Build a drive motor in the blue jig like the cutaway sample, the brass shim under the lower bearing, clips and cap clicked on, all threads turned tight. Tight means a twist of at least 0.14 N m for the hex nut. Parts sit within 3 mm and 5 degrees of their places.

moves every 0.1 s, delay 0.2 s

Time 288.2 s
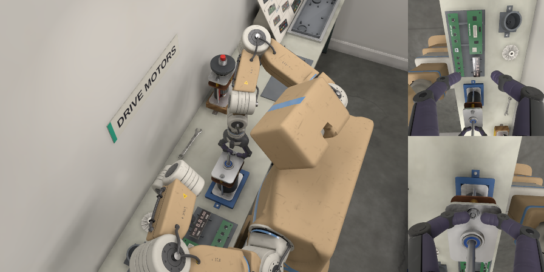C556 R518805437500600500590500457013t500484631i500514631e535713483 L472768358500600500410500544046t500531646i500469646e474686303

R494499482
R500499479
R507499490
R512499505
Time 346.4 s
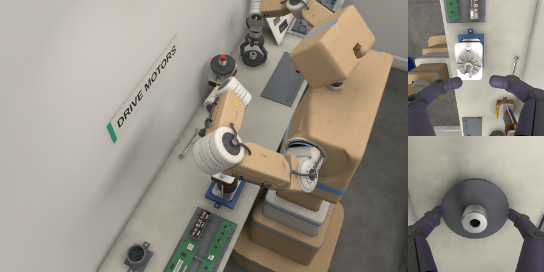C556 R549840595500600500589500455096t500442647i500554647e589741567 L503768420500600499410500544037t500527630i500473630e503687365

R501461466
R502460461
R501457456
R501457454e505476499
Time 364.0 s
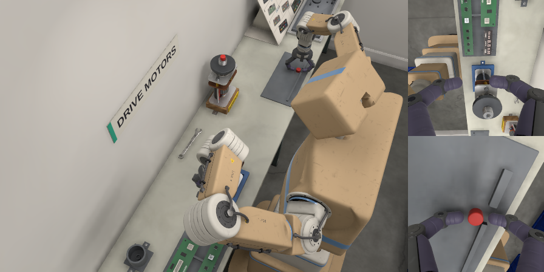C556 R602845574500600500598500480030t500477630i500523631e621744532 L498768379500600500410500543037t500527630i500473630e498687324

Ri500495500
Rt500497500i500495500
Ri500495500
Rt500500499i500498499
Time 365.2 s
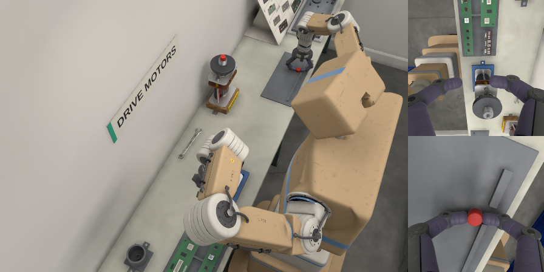C556 R602845574500600500598500480017t500481630i500515630e621744532 L498768379500600500410500544037t500527630i500473630e498687324

R495483492
R490482484
R484480473
R477476463
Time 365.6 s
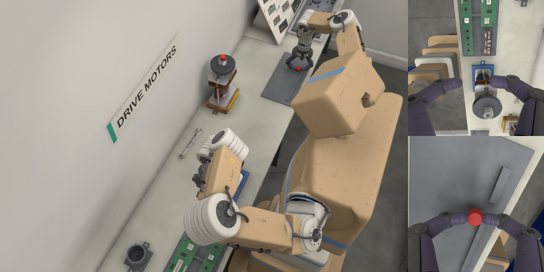C556 R600841572500600500598500480017t500481630i500515630e625741531 L498768379500600500410500543037t500527630i500473630e498687324

R472473456
R469471452
R467470449
R467471447
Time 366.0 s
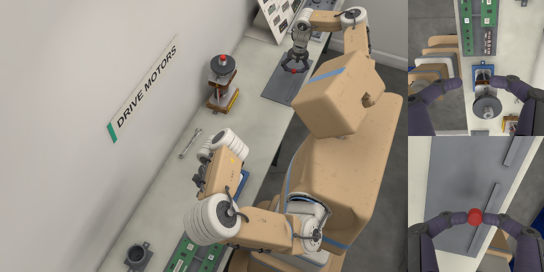C556 R590831557500600501598500480017t500481630i500515630e631738530 L498768379500600500410500543037t500527630i500473630e498687324

R468472447
R468473447e473485503
R466473446498499500500e463475502
R466473446e458470500
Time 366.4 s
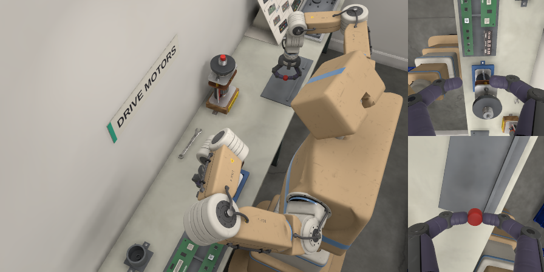C556 R576820536500600501598501480017t500481630i500515630e625734532 L498768379500600499410500543037t500527630i500473630e498687324

R468473447e454466495
R468473446e451467491
R467473446e448467485
R467474445e448466479
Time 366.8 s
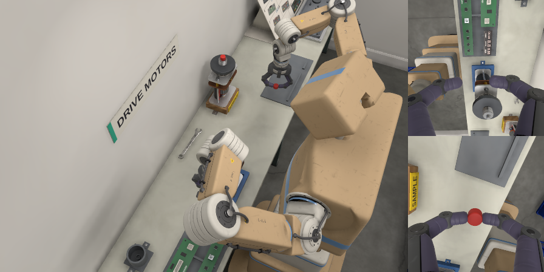C556 R562809515499600501598501481017t500481630i500515630e607721530 L498768379500600499410500543037t500527630i500473630e498687324

R468475446e450469474
R467474445
R467474445
R468474446
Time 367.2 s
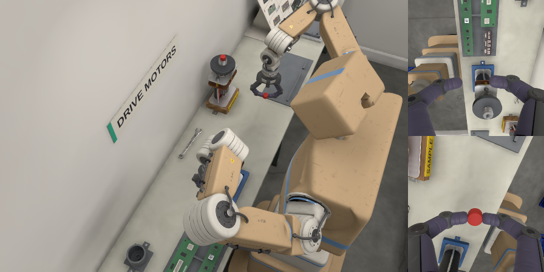C556 R546797491500600501598501481017t500481630i500515630e586708520 L498768379500600500410500544037t500527630i500473630e498687324

R468474446
R468474447
R468474448e469483453
R469474449e475480448
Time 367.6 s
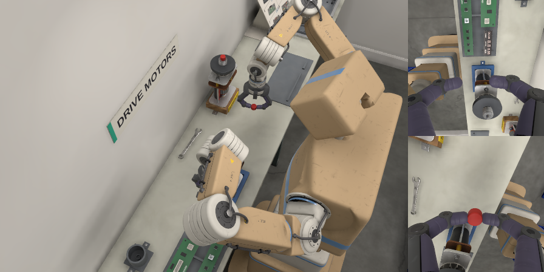C556 R534788472500600500598500481017t500481630i500515630e569700504 L498768378500600500410500544037t500527630i500473630e498687324

R471475452e482480447
R475477457500499501500
R480480466
R486485477
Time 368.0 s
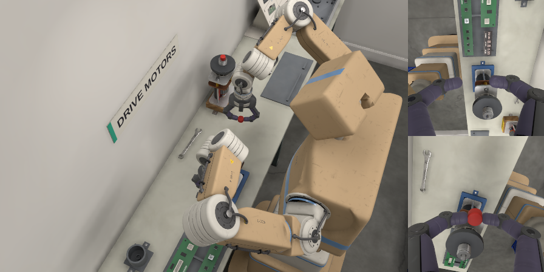C556 R520778451500600501598500481017t500481630i500515630e561692482 L498768378500600500410500544037t500527630i500473630e498687324

R492490486
hold
R501498499
R501499501
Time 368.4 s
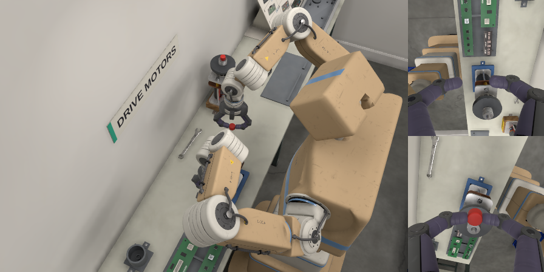C556 R515773441500600501598500482017t500481630i500515630e559691474 L498768378500600500410500543037t500527630i500473630e498687324

hold
B499504500
B496514500
B492527500
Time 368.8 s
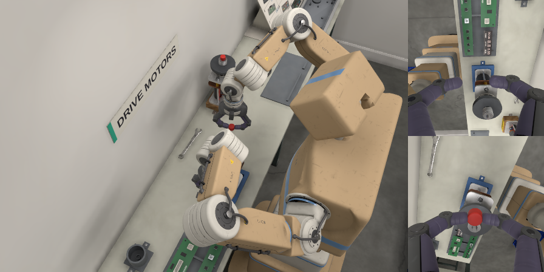C556 R514773441500600500598500482017t500481630i500515630e559691474 L498768378500600500410500543037t500527630i500473630e498687324

B489536499
B490536499
B492528500
Rt500505497i500494498 B495515500
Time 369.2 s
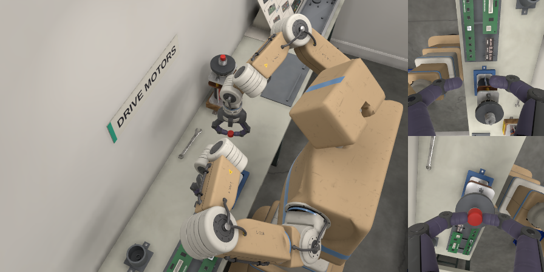C556 R513773429500600500598501482017t500481630i500515630e556691461 L496768366500600500410500544037t500527630i500473630e496687310

hold
R503499505499500500500
R502499500
hold
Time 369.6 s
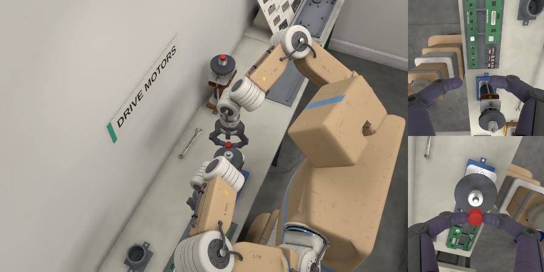C556 R512773425500600500598501481017t500482629i500515631e556691458 L495768361500600500410500544037t500527630i500473630e495687308

hold
Ri500492496
hold
hold
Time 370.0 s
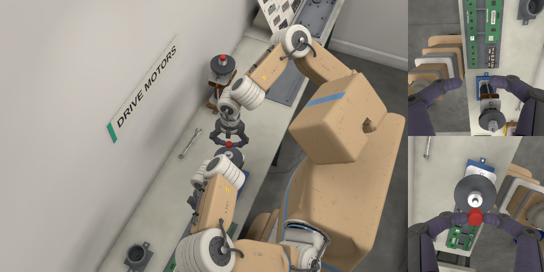C556 R511773424500600500598500482017t500482629i500515631e556691457 L495768360500600500410500544037t500527630i500473630e495687307

hold
hold
R501507500
R500516500
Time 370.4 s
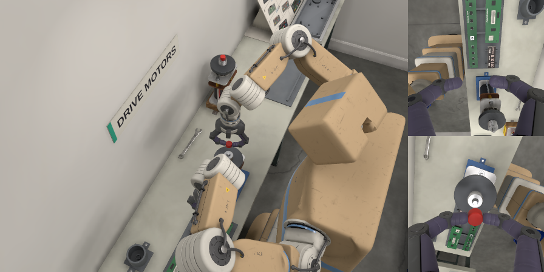C556 R512773424500600500598500482017t500482629i500515631e556691457 L495768361500600500410500544037t500527630i500473630e495687307

R501518500
R501513500
R502507500
hold
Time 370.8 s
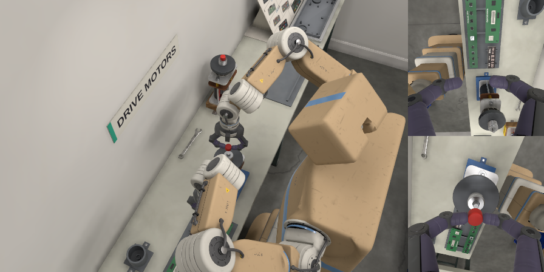C556 R511779424500600500598500482017t500482629i500515631e553695458 L495768361500600500410500544037t500527630i500473630e495687307

hold
R502499501500501500500
hold
hold
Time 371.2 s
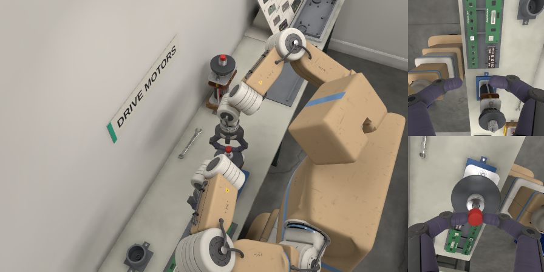C556 R511780424500600500598500481017t500482629i500515631e553695458 L495768361500600500410500544037t500527630i500473630e495687307

hold
hold
R502499501
R502499502
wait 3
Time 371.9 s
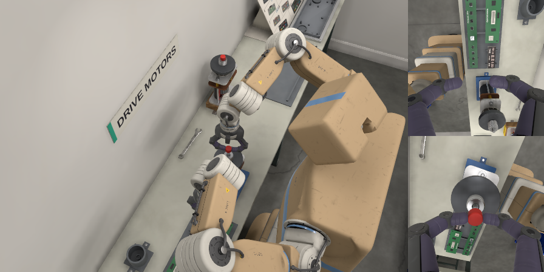C556 R511780424500600500598500481017t500482629i500515631e553695458 L495768361500600500410500544037t500527630i500473630e495687307

R502506499
R502512499500499500500
R502512500
R502509500
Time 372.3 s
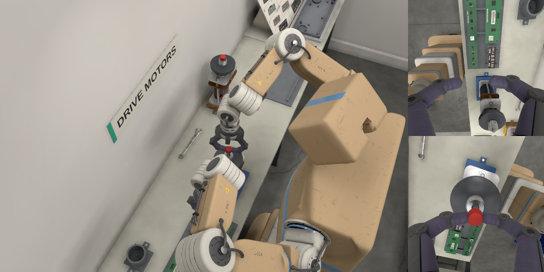C556 R511783424500600500598500481017t500482629i500515631e552697458 L495768361500600500410500544037t500527630i500473630e495687307

R502508500
R502507500
R502504500
hold
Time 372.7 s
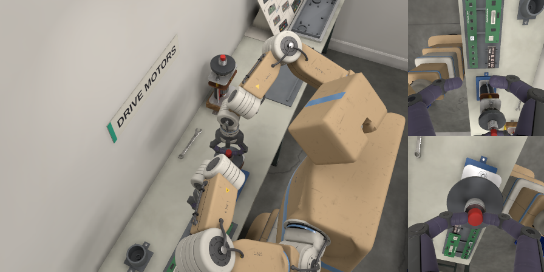C556 R512787424500600500598500482017t500482629i500515631e551699459 L495768361500600500410500544037t500527630i500473630e495687307

hold
Rt500503499i500494497
R501500501t500501500i500498500
Rt500499500i500501500
Rt500497500i500503500
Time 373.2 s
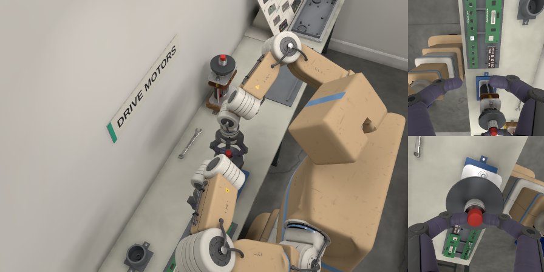C556 R511787424500600500598500482018t500481629i500515630e550699459 L495768361500600500410500544037t500527630i500473630e495687307

Rt500495500i500505500
Rt500494501i500507500
Rt500497501
Rt500500501
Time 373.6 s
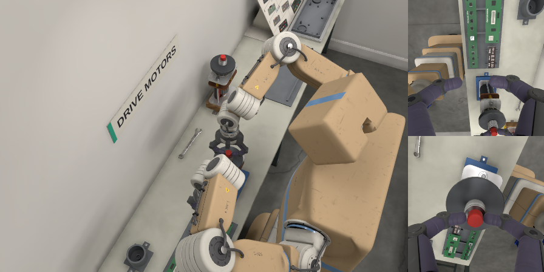C556 R511788424500600500598500482028t500476629i500521630e550700459 L495768361500600500410500544037t500527630i500473630e495687307

hold
hold
R502497500
R501490500
R500483500
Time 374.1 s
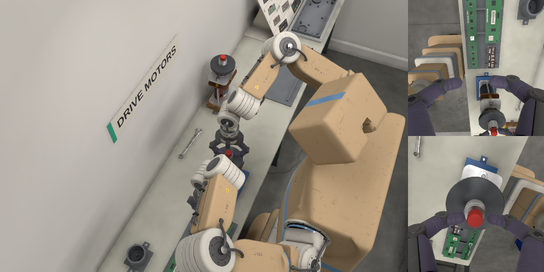C556 R511788424500600500598500482030t500477630i500523630e550699459 L495768361500600500410500544037t500527630i500473630e495687307

R500486500
hold
R502498500
hold
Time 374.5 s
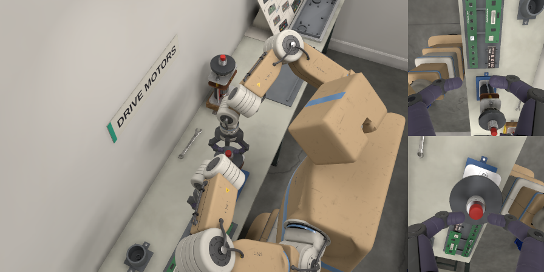C556 R511783424500600500598500482030t500477630i500523630e552697458 L495768361500600500410500544037t500527630i500473630e495687307

Rt500506500i500495500
hold
hold
Rt500503500i500495501
Ri500496501
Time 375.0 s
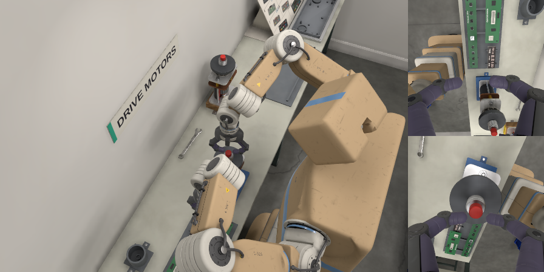C556 R511783423500600500598500482022t500482630i500520630e552697458 L495768361500600500410500544037t500527630i500473630e495687307

Rt500502500i500495500
Rt500503500i500495500
Rt500503500i500494500
Rt500504500i500495500
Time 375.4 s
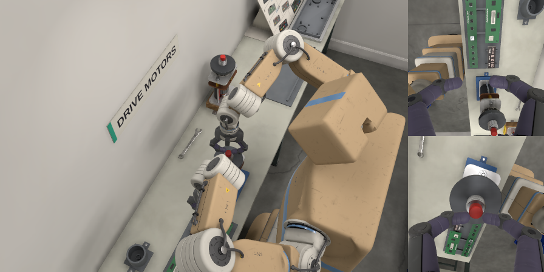C556 R511783423500600500598500482015t500484630i500515631e552697458 L495768361500600500410500544037t500527630i500473630e495687307

Rt500504500i500495500
Rt500504500i500494500
Rt500504500i500495500
Rt500504500i500496500
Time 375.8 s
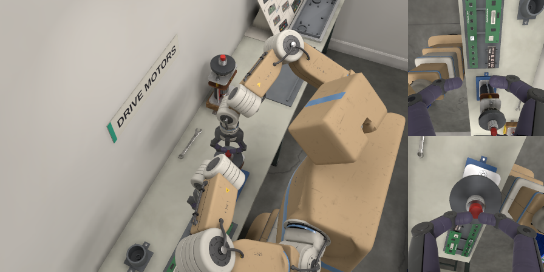C556 R511783423500600500598500482004t500488630i500509631e552697458 L495768361500600500410500544037t500527630i500473630e495687307

Rt500504500
R501500501t500500499i500499499
R501503501t500502498i500495497
R502507501
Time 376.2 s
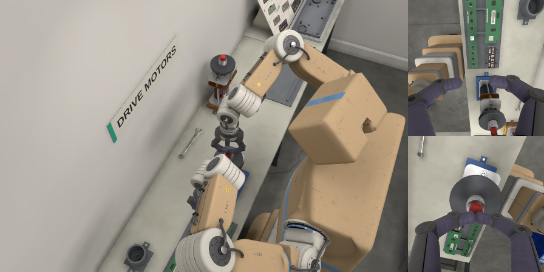C556 R511783424500600500598500482000t500492631i500506632e552697458 L495768361500600500410500544037t500527630i500473630e495687307

R502509500
R502511500t500505497i500491495
R502514501t500512492i500481487
R502515501t500519488i500472478
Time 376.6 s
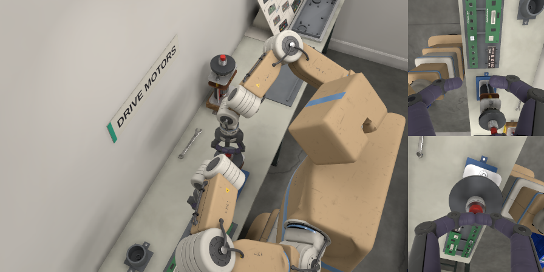C556 R511785423500600500598500481000t500492628i500504628e551698458 L495768361500600500410500544037t500527630i500473630e495687307

R502515501t500519488i500471478
Ri500471479
hold
hold
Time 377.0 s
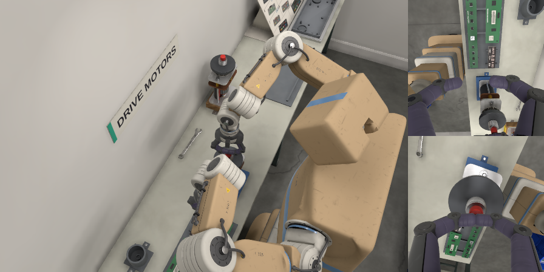C556 R511785423499600500598501481000t500493626i500504626e551699459 L495768361500600500410500544037t500527630i500473630e495688307

R502503501t500515492i500475484
R502493501t500500501i500494498
R502487502t500481506i500519504
R505483504t500474504i500530504
R511486511
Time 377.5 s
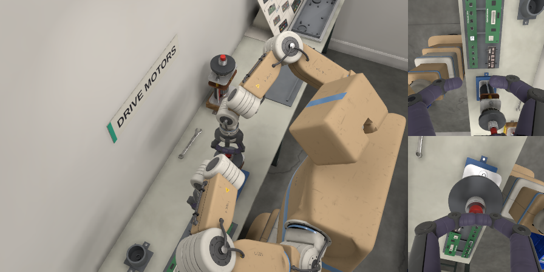C556 R511783424500600500598500482000t500490629i500505628e552697458 L494768361500600500410500544037t500527630i500473630e495688307

R515488520t500487501
R521488532t500496500i500507500e520490531
R526486542e527489537
R530483548e534489540
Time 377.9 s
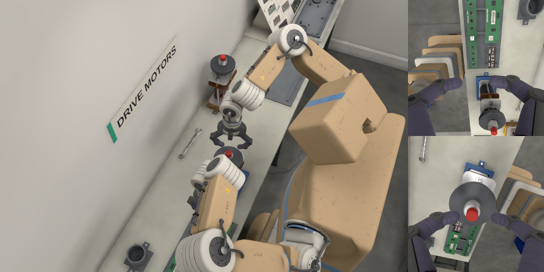C556 R516778432500600500598500482049t500467632i500532632e558693467 L495768361500600500410500544037t500527630i500473630e495687307

R531482550e538490537
R528483546e540487528
R525485540e536489520
R519488531e527493515
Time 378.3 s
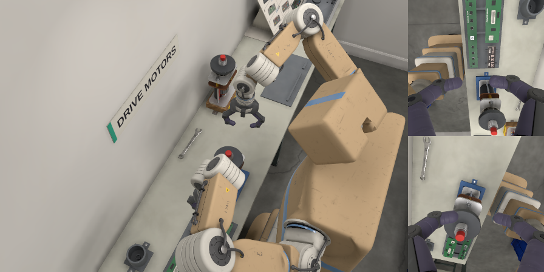C556 R527772449499600500598501482050t500467632i500533632e574689482 L495768361500600500410500544037t500527630i500473630e495688307

R513493520e515498510
R507496510e507499504
hold
R501498499500500500500
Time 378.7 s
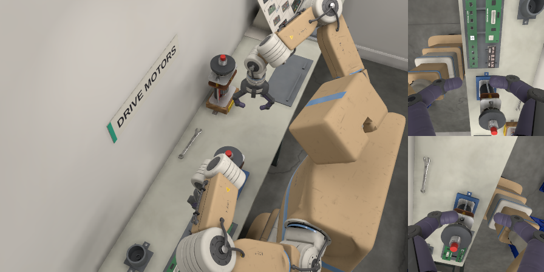C556 R534768461500600500598500482050t500467632i500533632e583687487 L495768361500600500410500544037t500527630i500473630e495687307

hold
R501499499
hold
hold
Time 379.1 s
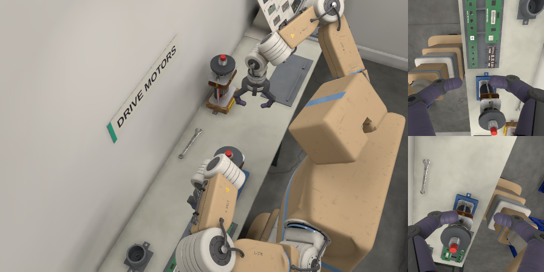C556 R534768461500600500598500482050t500467632i500533632e583687487 L495768361500600500410500544037t500527630i500473630e495687307

hold
R500499499
hold
R501499499
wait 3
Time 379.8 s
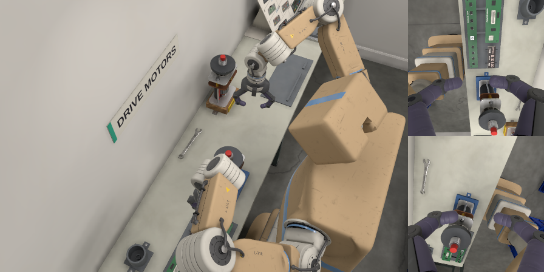C556 R534768461500600500598500482050t500467632i500533632e582687487 L495768361500600500410500544037t500527630i500473630e495687307

hold
hold
hold
hold
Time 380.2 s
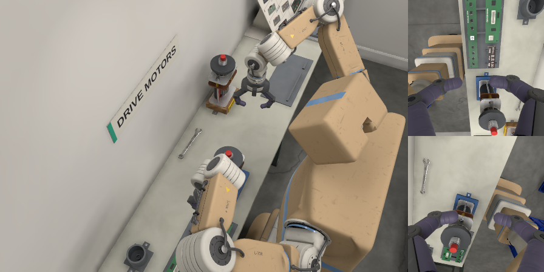C556 R534768461500600500598500482050t500467632i500533632e582687487 L495768361500600500410500544037t500527630i500473630e495687307

hold
hold
hold
hold
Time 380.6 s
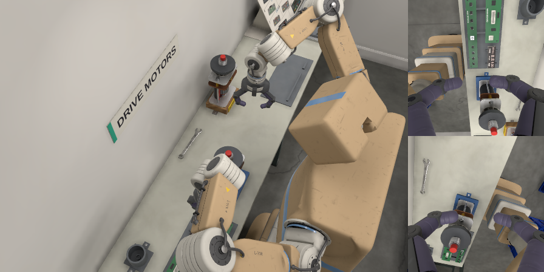C556 R534768461500600500598500482050t500467632i500533632e582687487 L495768361500600500410500544037t500527630i500473630e495687307

done
